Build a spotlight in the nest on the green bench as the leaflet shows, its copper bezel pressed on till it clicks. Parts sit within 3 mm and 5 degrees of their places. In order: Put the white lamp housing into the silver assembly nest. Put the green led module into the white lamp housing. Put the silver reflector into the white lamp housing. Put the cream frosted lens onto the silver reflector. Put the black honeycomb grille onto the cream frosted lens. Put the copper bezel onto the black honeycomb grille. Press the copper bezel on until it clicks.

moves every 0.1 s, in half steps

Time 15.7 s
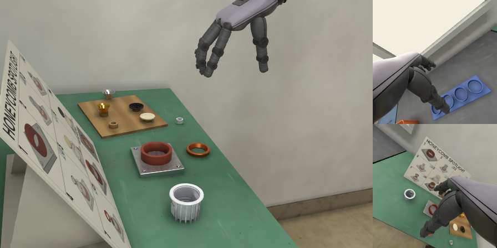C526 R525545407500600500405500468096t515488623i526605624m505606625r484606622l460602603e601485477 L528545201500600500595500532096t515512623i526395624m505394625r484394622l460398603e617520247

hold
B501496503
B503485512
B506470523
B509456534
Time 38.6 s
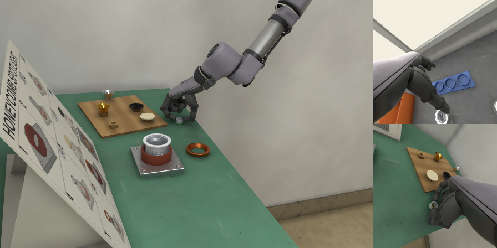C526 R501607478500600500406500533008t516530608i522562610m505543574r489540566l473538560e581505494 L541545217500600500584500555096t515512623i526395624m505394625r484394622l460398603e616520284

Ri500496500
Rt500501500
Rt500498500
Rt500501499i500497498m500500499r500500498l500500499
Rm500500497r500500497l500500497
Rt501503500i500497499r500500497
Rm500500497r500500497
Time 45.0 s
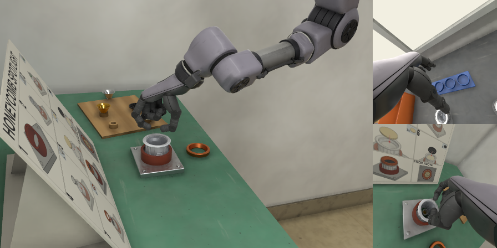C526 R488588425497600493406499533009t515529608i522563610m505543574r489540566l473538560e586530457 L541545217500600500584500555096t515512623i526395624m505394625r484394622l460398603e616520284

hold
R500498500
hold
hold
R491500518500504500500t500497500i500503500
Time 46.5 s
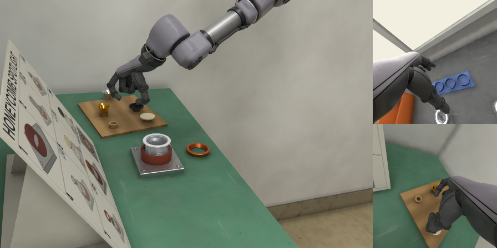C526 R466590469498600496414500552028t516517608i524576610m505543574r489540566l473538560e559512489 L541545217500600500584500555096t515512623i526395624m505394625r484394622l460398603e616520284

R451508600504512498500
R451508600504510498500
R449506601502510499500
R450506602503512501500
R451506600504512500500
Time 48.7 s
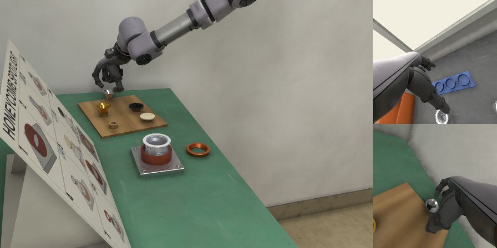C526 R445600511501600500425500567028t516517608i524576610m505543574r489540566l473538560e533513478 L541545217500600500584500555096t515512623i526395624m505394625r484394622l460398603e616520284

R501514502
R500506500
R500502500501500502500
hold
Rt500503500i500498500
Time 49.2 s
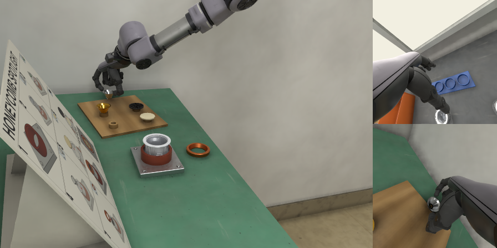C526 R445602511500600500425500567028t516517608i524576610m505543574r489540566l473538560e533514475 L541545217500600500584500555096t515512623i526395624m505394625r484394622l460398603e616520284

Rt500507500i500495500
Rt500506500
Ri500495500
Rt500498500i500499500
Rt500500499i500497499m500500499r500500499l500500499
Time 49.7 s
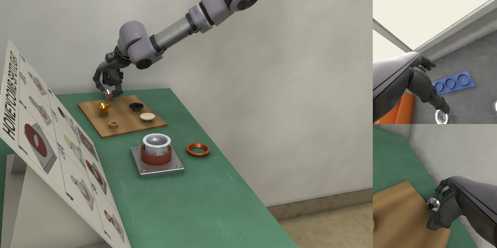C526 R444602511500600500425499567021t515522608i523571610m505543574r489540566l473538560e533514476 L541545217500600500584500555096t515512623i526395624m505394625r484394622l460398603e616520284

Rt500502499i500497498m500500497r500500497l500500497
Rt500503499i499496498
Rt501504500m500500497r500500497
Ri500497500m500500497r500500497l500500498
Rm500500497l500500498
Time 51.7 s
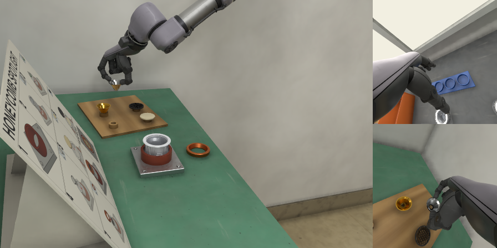C526 R455586492498600499418499557020t515522608i523569609m505545564r488543557l472540552e547500497 L541545217500600500584500555096t515512623i526395624m505394625r484394622l460398603e616520284

R550484402497488499500
R548494403497490499500
R550498402496490502500
R550500402496488502500
R551502404497488499500
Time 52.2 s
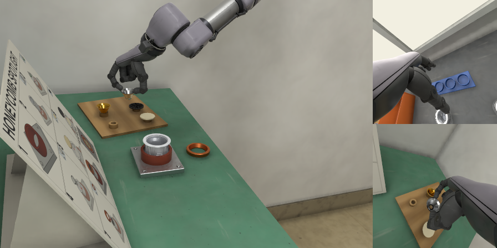C526 R468584467498600497413499549020t515522608i523569609m505545564r488543557l472540552e557505495 L541545217500600500584500555096t515512623i526395624m505394625r484394622l460398603e616520284

R550502402497490499500
R550502402496490502500
R549502405496490502500
R549504405497488499500
R546506407497488499500
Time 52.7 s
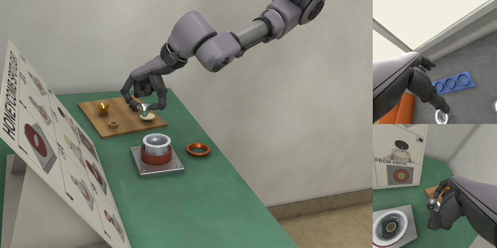C526 R481584442498600495409500541020t515522608i523569609m505545564r488543557l472540552e574522477 L541545217500600500584500555096t515512623i526395624m505394625r484394622l460398603e616520284

R541510415498490501500
R536512429498490501500
R527516451498492501500
R516514470498494501500
R508510485
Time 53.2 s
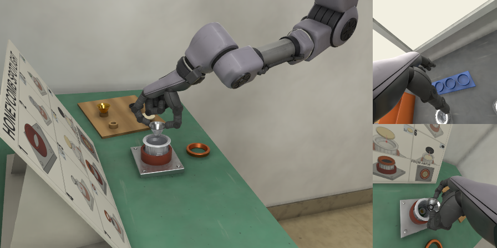C526 R489587426497600494406499534020t515522608i523569609m505545564r488543557l472540552e586530458 L541545217500600500584500555096t515512623i526395624m505394625r484394622l460398603e616520284

R503504492
R501502497497500499500
hold
hold
hold
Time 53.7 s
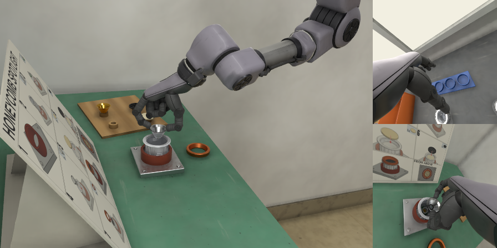C526 R489588425497600493406500533020t515522608i523569609m505545564r488543557l472540552e587530457 L541545217500600500584500555096t515512623i526395624m505394625r484394622l460398603e616520284

hold
R500508500501500502500
R497514499502500504500
R497522499502500504500
R497522499502500504500
R499522498502500504500
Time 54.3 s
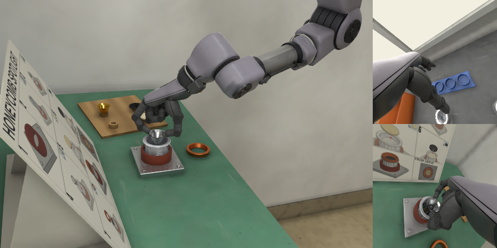C526 R489592425495600494406497533020t515522608i523569609m505545564r488543557l472540552e587530456 L541545217500600500584500555096t515512623i526395624m505394625r484394622l460398603e616520284

R499516498
R500512500501500502500
hold
hold
hold
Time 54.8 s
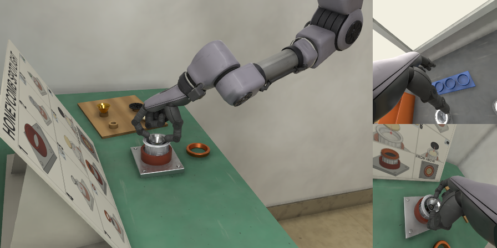C526 R489594425494600494406496533020t515522608i523569609m505545564r488543557l472540552e587531455 L541545217500600500584500555096t515512623i526395624m505394625r484394622l460398603e616520284

Rt501502500i500498500
Rt501500500i500499500
Rt500499500i500501500
hold
Rt499498500i500502500
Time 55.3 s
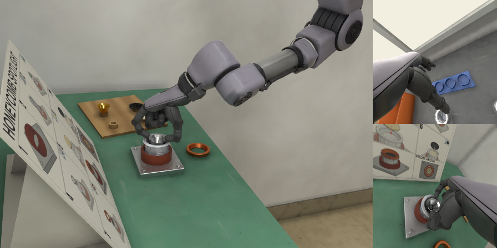C526 R489594425494600494406496533021t515522608i523570609m505545564r488543557l472540552e587531455 L541545217500600500584500555096t515512623i526395624m505394625r484394622l460398603e616520284

Ri500502500
Rt500495500i501505500m500500501
Rm500499505r500498504l500498503
Ri500504500m500498507r500498506l501498505
Rm500499507r500498507l501498506
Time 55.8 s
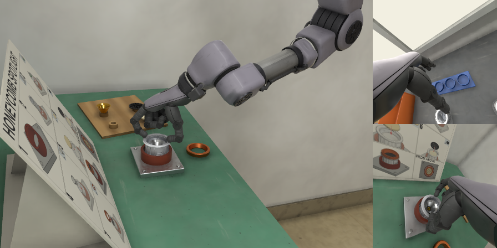C526 R489594425494600494406496533028t515516608i524576609m505543570r489541562l473538556e587531455 L541545217500600500584500555096t515512623i526395624m505394625r484394622l460398603e616520284

Rm500500505
Rr500499503
Rl500500501
Rr500500501l500500501
R500496500
R500488500
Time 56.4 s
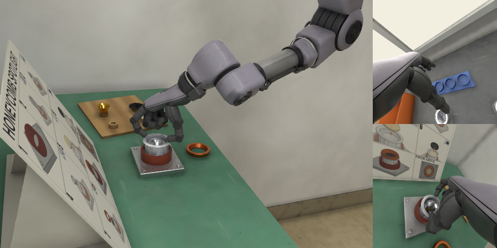C526 R489594425494600494406496533029t515516608i524576609m505544574r489540566l473538559e587531455 L541545217500600500584500555096t515512623i526395624m505394625r484394622l460398603e616520284

R500480500
R500474500
R500472500
R500474500
R500482500
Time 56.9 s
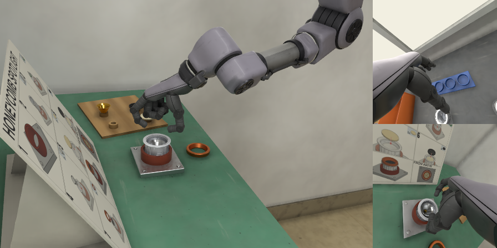C526 R489587425494600494406496533029t515516608i524576609m505544574r489540566l473538559e588530456 L541545217500600500584500555096t515512623i526395624m505394625r484394622l460398603e616520284

hold
R500498500
hold
hold
R495502518
R491506540502500499500
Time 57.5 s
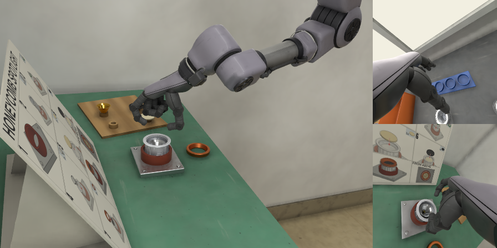C526 R488587427494600494406496533029t515516608i524576609m505544574r489540566l473538559e587530458 L541544217500600500584500555096t515512623i526395624m505394625r484394622l460398603e616520284

R486510567503500496500
R484514586505500496500
R480516601
R478518611503500496500
R476520616503500496500
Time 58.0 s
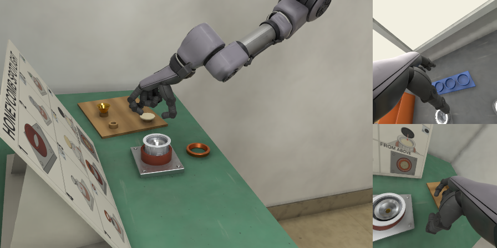C526 R484591451497600497406498533029t515516608i524576609m505544574r489540566l473538559e577519481 L541545217500600500584500555096t515512623i526395624m505394625r484394622l460398603e616520284

R477518612504500498500
R481516598504500498500
R484514586503500496500
R487510564503500496500
R492506542
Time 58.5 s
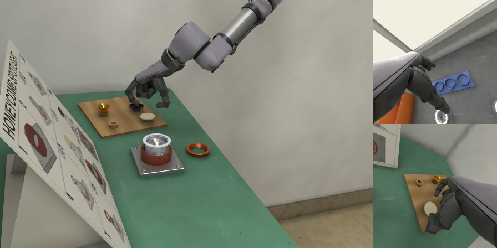C526 R479595473500600499405500533029t515516608i524576609m505544574r489540566l473538559e566505496 L540545217500600500584500555096t515512623i526395624m505394625r484394622l460398603e616520284

R497504521
R498502510
R499500503
hold
hold
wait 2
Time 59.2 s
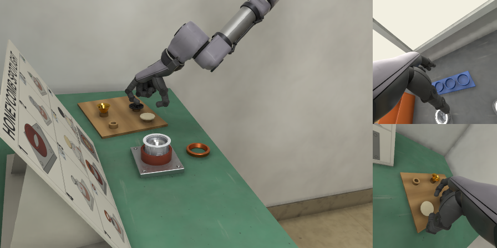C526 R479595475500600500405500533029t515516608i524576609m505544574r489540566l473538559e565503497 L541545217500600500584500555096t515512623i526395624m505394625r484394622l460398603e616520284

R500516500
R500532500502500499500
R501540497
R501534497
R502526499
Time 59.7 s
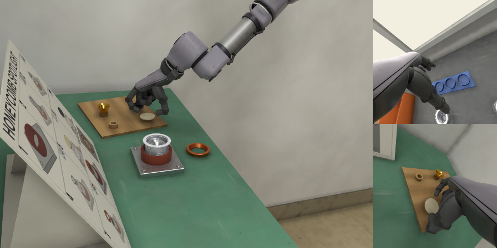C526 R479602475500600500405500533029t515516608i524576609m505544574r489540566l473538559e567510491 L541545217500600500584500555096t515512623i526395624m505394625r484394622l460398603e616520284

R501516502
hold
hold
hold
Rt500505500i500497500
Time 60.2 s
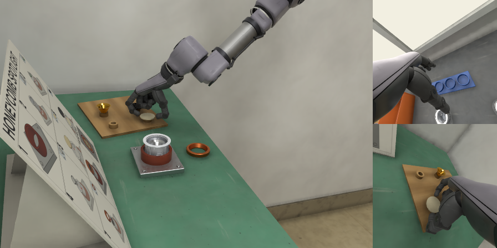C526 R479604475500600500405500533029t515516608i524576609m505544574r489540566l473538559e568512489 L541545217500600500584500555096t515512623i526395624m505394625r484394622l460398603e616520284

Rt500507500i499495500
hold
Ri499495500
Rt500499500i500499500
Rt501502499i500496498m500500498r500500498l500500498
Rm500500497r500500497
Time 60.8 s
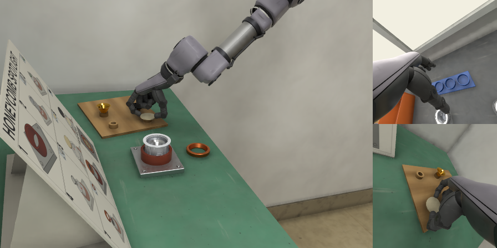C526 R479604475500600500405500533022t515521608i523572609m505544573r489540566l473538559e568512489 L541545217500600500584500555096t515512623i526395624m505394625r484394622l460398603e616520284

Rt501504499i500496499m500500497r500500497l500500497
Rm500500497r500500497
Rt500505499m500500497r500500497l500500498
Rm500500497r500500497l500500498
hold
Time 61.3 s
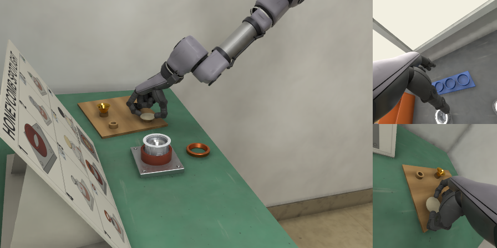C526 R479604475500600500405500533021t515521608i523571609m505544568r489540561l473538555e568512489 L541545217500600500584500555096t515512623i526395624m505394625r484394622l460398603e616520284

R500500500i500496499m500500497r500501497l500501498
R500498500
R500496500
R500492500m500501498r500501499l500501498
R499488498
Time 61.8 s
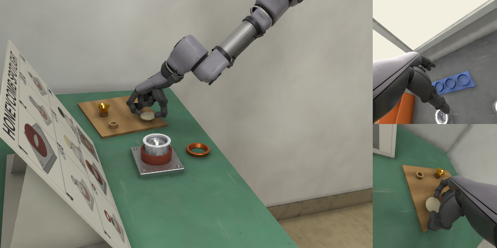C526 R479603475500600500406500533021t515522608i523571609m505544565r488541558l473539553e567511490 L541545217500600500584500555096t515512623i526395624m505394625r484394622l460398603e616520284

R501484493
R503480483
R508472465498500501500
R511462450
R514456433
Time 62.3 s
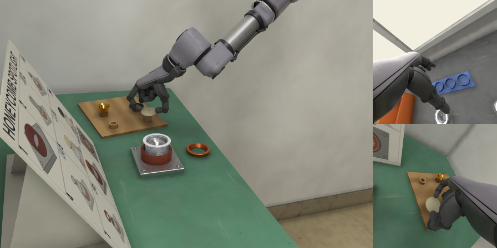C526 R480597468500600500406500533022t515522608i523571609m505545564r488542557l472539552e569509492 L541545217500600500584500555096t515512623i526395624m505394625r484394622l460398603e616520284

R514454420498500501500
R516460410
R518472404
R521484401497500499500
R521496396
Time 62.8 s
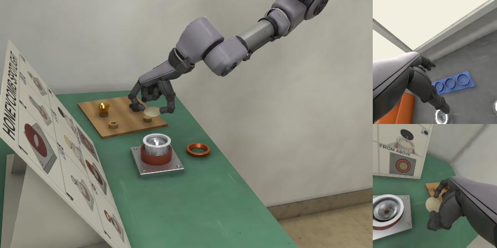C526 R485588446499600499406500533022t515522608i523571609m505545564r488542557l472539552e577520480 L541545217500600500584500555096t515512623i526395624m505394625r484394622l460398603e616520284

R520504404
R516512414
R513516436498500501500
R509516455
R506512475
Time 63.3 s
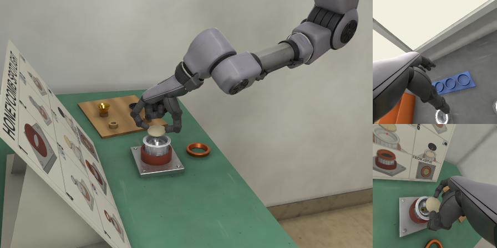C526 R489590426499600498406500533022t515522608i523571609m505545564r488542557l472539552e586531456 L541545217500600500584500555096t515512623i526395624m505394625r484394622l460398603e616520284

R501508488
hold
hold
hold
R501510502493500504500
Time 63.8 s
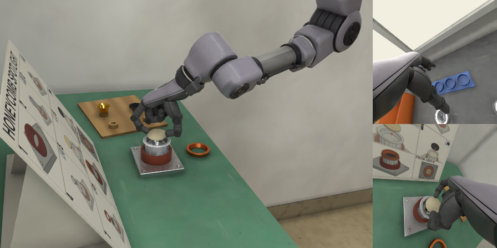C526 R489591424498600497406499533022t515522608i523571609m505545564r488542557l472539552e586531454 L541545217500600500584500555096t515512623i526395624m505394625r484394622l460398603e616520284

R500518504489500505500
R501518506491500504500
R499510503
hold
hold
hold
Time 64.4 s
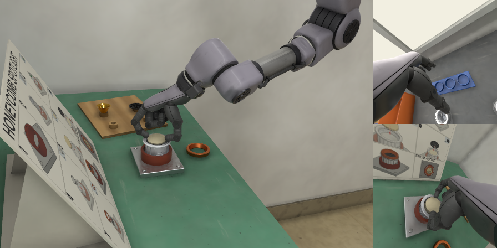C526 R489594425496600492406499533022t515522608i523571609m505545564r488542557l472539552e586530456 L541545217500600500584500555096t515512623i526395624m505394625r484394622l460398603e616520284

Rt501503499
Rt500501500i500499500
Rt500499500i500501500
hold
Rt500498500i500502500
Rt500496500i500504500m500499504r500499503l500499503
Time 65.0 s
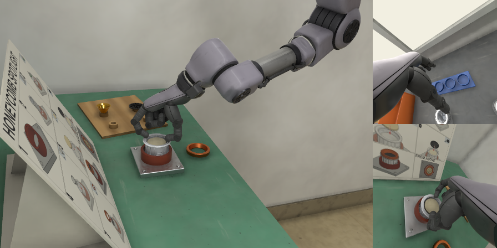C526 R489594425496600492406499533023t515521608i523573609m505545564r488542557l472539552e586530456 L541545217500600500584500555096t515512623i526395624m505394625r484394622l460398603e616520284

Rt500495500i500504500m500500506r500499505l500499505
Rm500500506r500499506l500498505
Rt501498500m500500505r500499505l500499504
Ri500501500m500499504r500499504l500500503
Rm500499503l500500502
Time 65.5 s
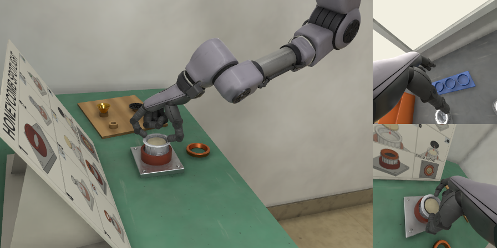C526 R489594425496600492406499533029t515516608i524577609m505544572r489540565l473538558e586530456 L541545217500600500584500555096t515512623i526395624m505394625r484394622l460398603e616520284

hold
Rm500500501
hold
R500498500
R500492500
R500486500
R500476500
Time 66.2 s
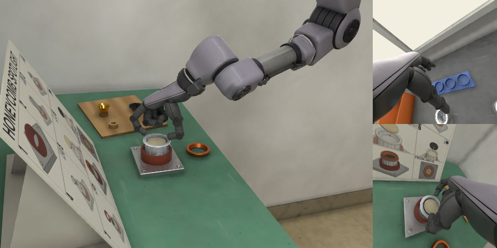C526 R489592425496600492406499533029t516516608i524577609m505544574r489540566l473538559e587530456 L541545217500600500584500555096t515512623i526395624m505394625r484394622l460398603e616520284

R500470500
R500472500
R500478500
R500486500
hold
